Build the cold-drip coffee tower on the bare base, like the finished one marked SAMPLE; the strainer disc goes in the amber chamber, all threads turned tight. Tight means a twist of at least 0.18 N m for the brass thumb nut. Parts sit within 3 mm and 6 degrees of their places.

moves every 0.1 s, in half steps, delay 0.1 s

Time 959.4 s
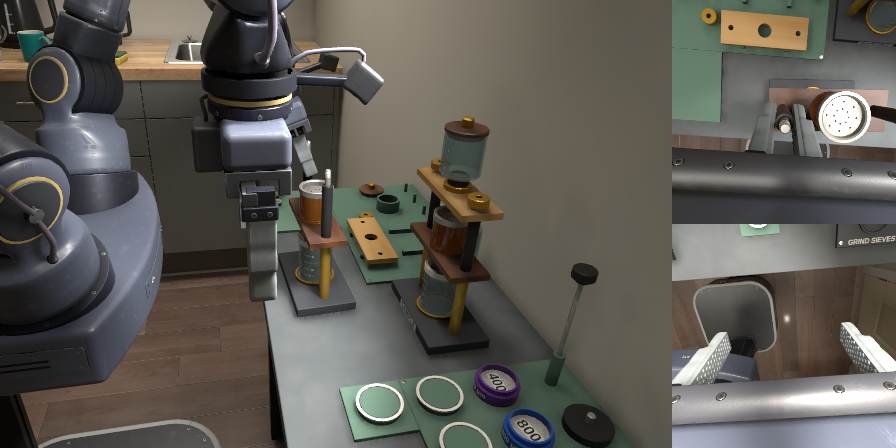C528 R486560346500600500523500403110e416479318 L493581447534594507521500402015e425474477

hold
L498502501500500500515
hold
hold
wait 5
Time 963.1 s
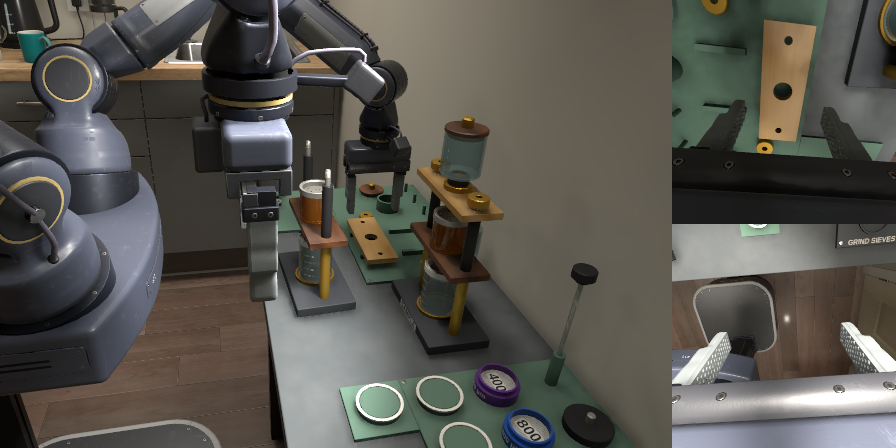C528 R486560346500600500523500403110e416479318 L521609464499600500403499478075e461509492

hold
hold
hold
L498524499
L499552498e518532503
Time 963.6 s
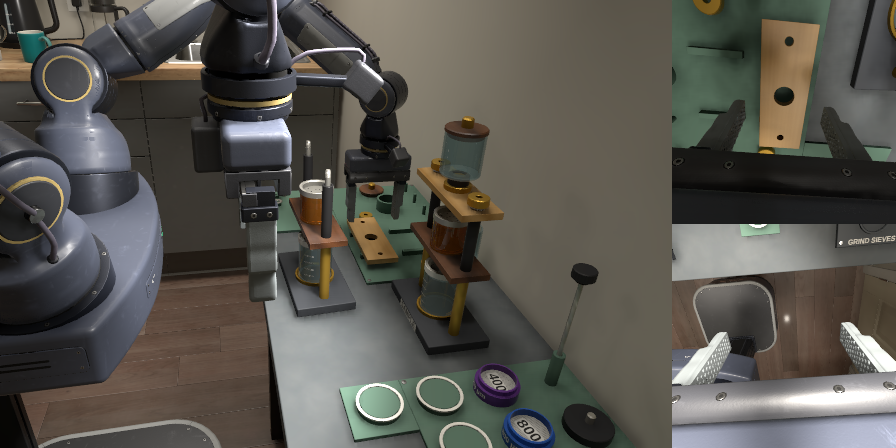C528 R486560346500600500523500403110e416479318 L522610464500600500403500478075e462510492

L498564499
L498552499
L498530499
hold
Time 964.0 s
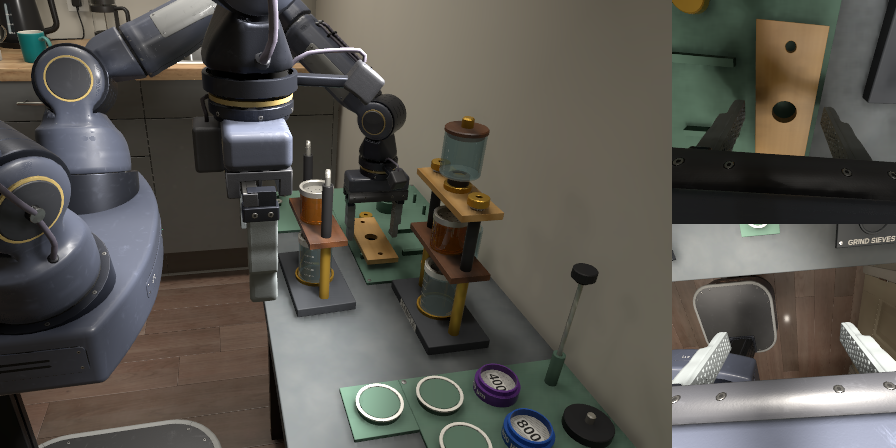C528 R486560346500600500523500403110e416479318 L521622464500600500403500478075e466516492

hold
L498498501501500498460
L498498501500500500460
L498498499500500500460
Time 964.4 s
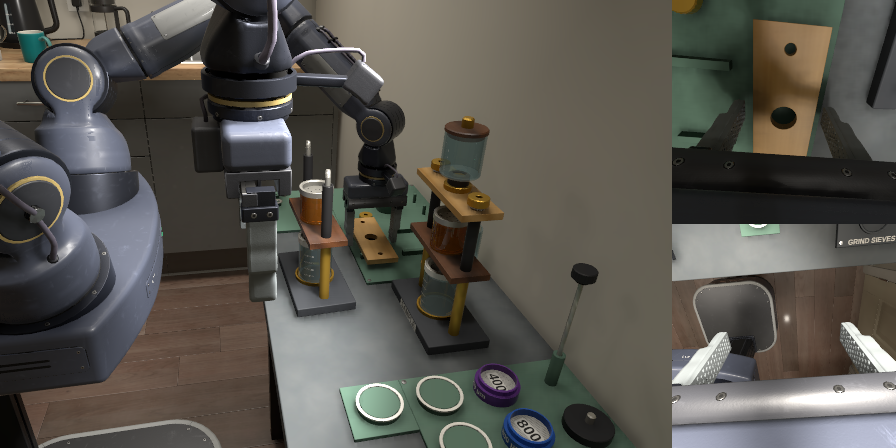C528 R486560346500600500523500403110e416479318 L521623464500600500403500478075e466516492

L500498500
L498498499500500500460
L498498501500500500490
L498498499500500500490
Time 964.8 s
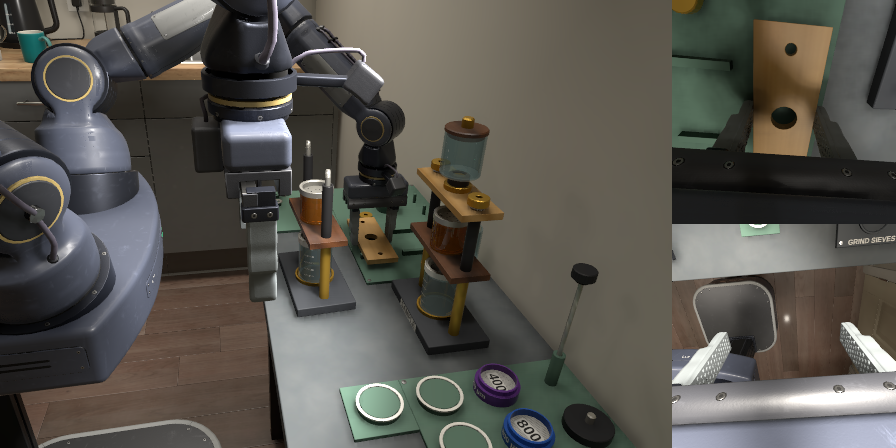C528 R486560346500600500523500403110e416479318 L521623464500600500403500478057e466516492

L499498502500500500490
hold
hold
L498498499
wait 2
L498476499
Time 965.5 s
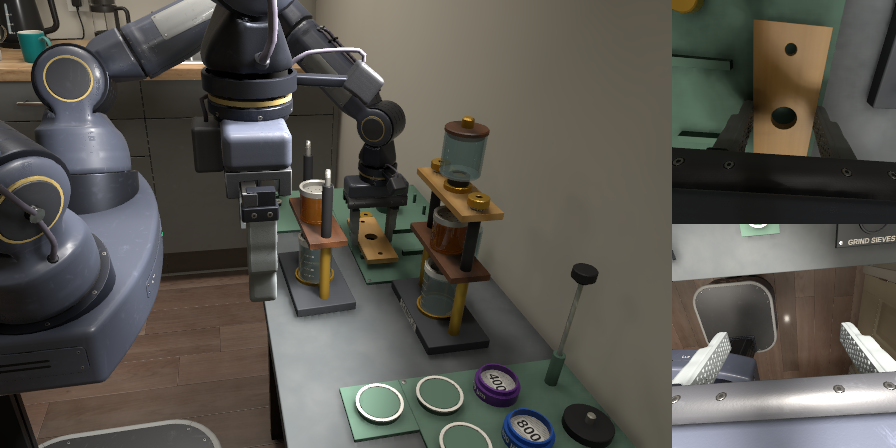C528 R486560346500600500523500403110e416479318 L522623464500600500403500478057e466516492

L498452499
L495434495
L493434490
L487426480500498500500
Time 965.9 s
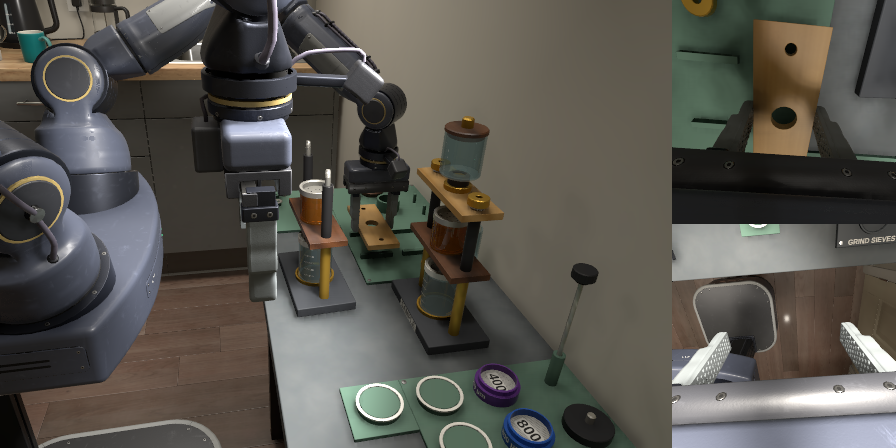C528 R486560346500600500523500403110e416479318 L521612463500600500403500478057e462510492

L481420470
L478410461500498500500
L477410456500498500500
L476408452500498500500
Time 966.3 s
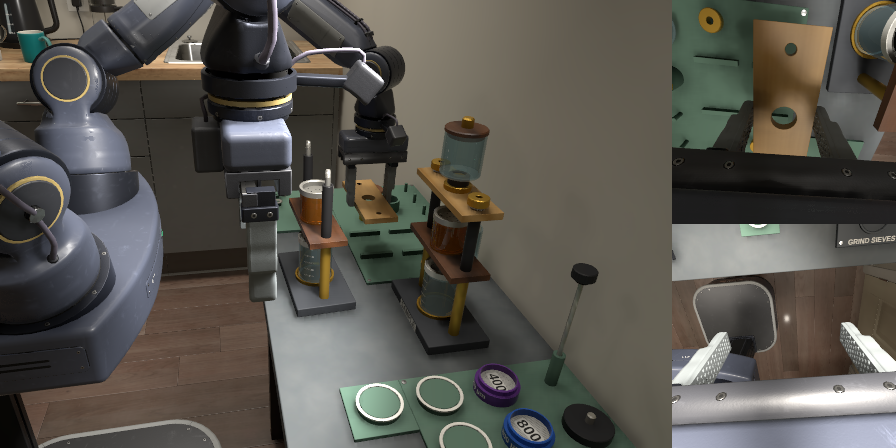C528 R486560346500600500523500403110e416479318 L517592454500600500403500476057e456499489

L474410451500496500500
L473410449
L471410448e473468484
L473412449500498500500
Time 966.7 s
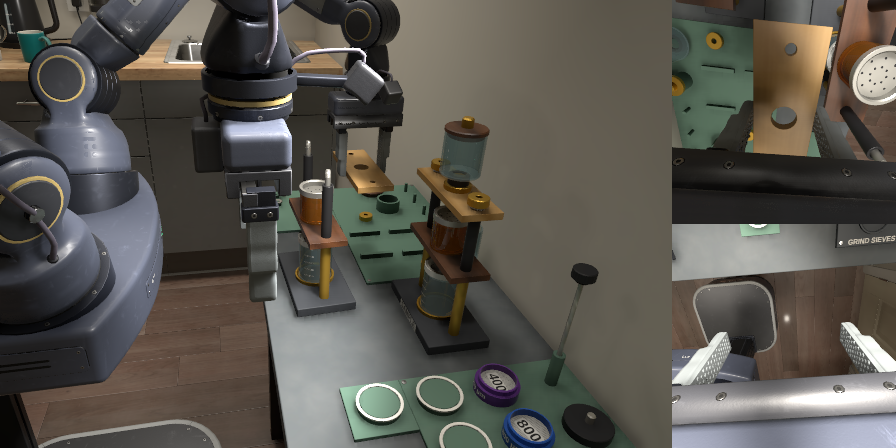C528 R486560346500600500523500403110e416479318 L511574444500600500403501474057e450491485

L474416451500496500500
L477428456
L482448468498498501500
L490470483
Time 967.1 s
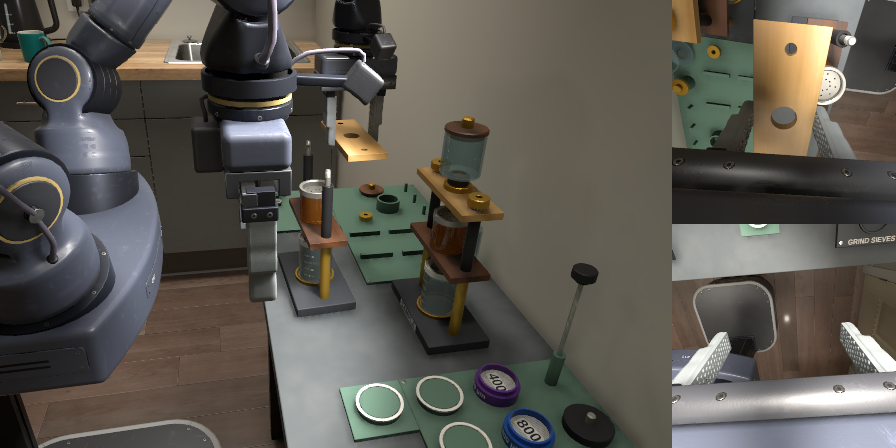C528 R486560346500600500523500403110e416479318 L508562436500600500404500472057e445486481

hold
hold
hold
hold
L472508494
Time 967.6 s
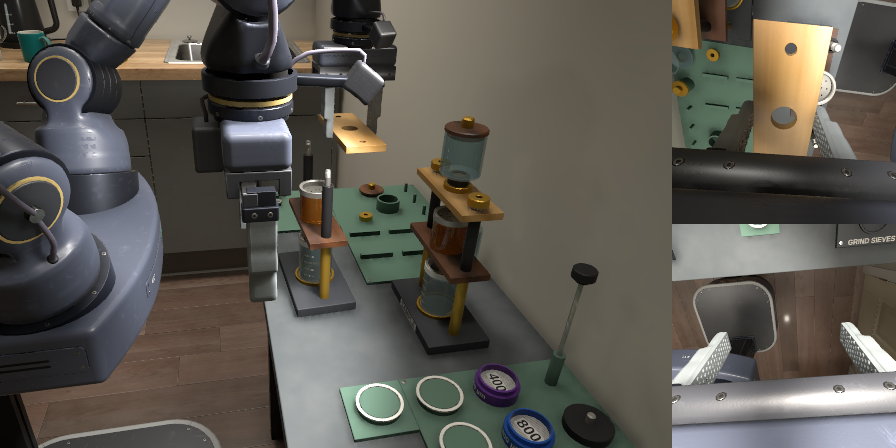C528 R486560346500600500523500403110e416479318 L508560435500600500404500472057e445486481

L450516486
L438520483
L447520483
L465520490
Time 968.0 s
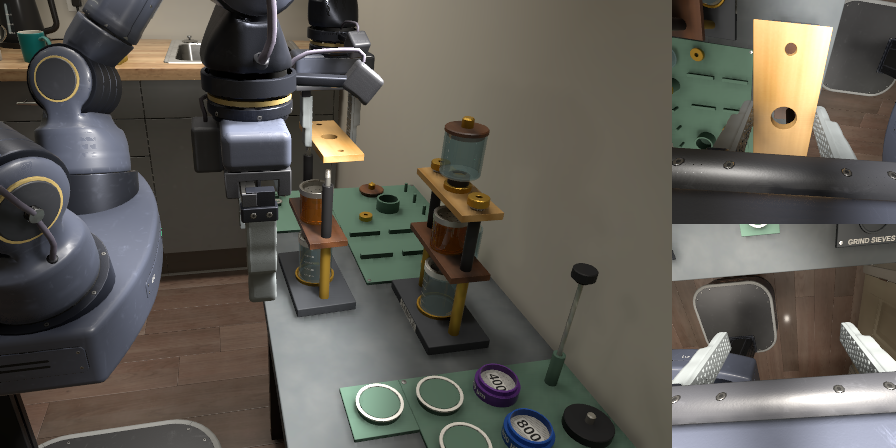C528 R485560346500600500523500403110e416479318 L496565432500600500404500472057e440483481

L485520496
L498520501
L499518502
L498510501
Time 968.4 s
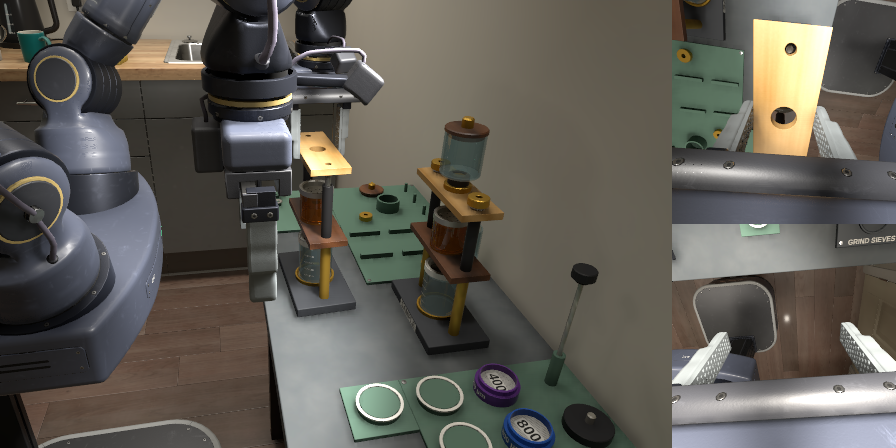C528 R486560346500600500523500403110e416479318 L496569432500600500404500472057e441483481

hold
hold
hold
L498508501
L498514501
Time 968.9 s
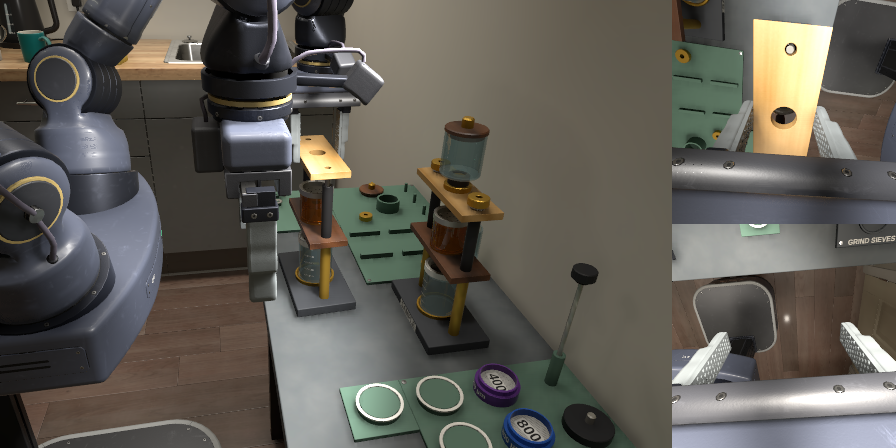C528 R486560346500600500523500403110e416479318 L496570432500600500404500472057e441483481

L498512501
hold
hold
hold
